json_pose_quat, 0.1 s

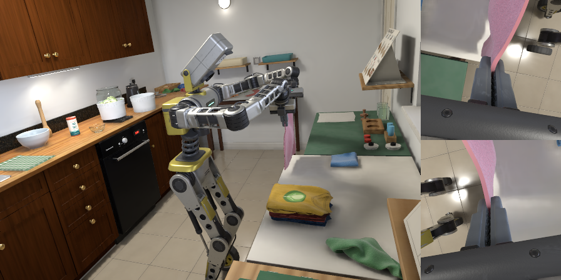R 464 20 1066, 1 36 -93, 100 -2 1, 3. L 468 246 1064, -1 -35 -94, -100 2 0, 3. Base. Camera 702 -1428 1501, -38 87 -31, 93 35 -14
{"right": {"position": [0.464, 0.020, 1.066], "rotation": [0.127, -0.701, -0.689, -0.133], "gripper": 0.003}, "left": {"position": [0.468, 0.246, 1.064], "rotation": [0.126, 0.689, -0.703, 0.122], "gripper": 0.003}, "base": [0.000, 0.000, 0.000]}

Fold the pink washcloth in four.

{"right": {"position": [0.466, 0.017, 1.052], "rotation": [0.127, -0.700, -0.690, -0.133], "gripper": 0.000}, "left": {"position": [0.469, 0.246, 1.050], "rotation": [0.126, 0.688, -0.704, 0.121], "gripper": 0.000}}
